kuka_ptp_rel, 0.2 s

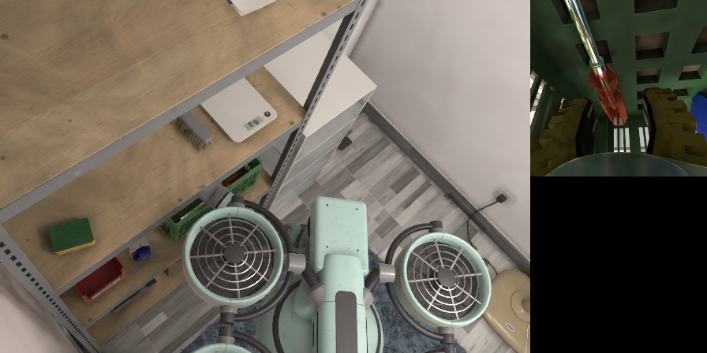R joints -67 18 6 10 -23 -35 -82, 564 287 54, 33 -40 -86, 71 70 -6, 45. Torso joints 444. Camera -230 385 1739, 45 -14 -88, 6 -98 19

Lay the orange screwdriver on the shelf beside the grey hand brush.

PTP_REL {A1 0.10, A2 0.11, A3 -0.10, A4 -0.51, A5 -0.02, A6 0.53, A7 0.71}
GRIP(43.8)
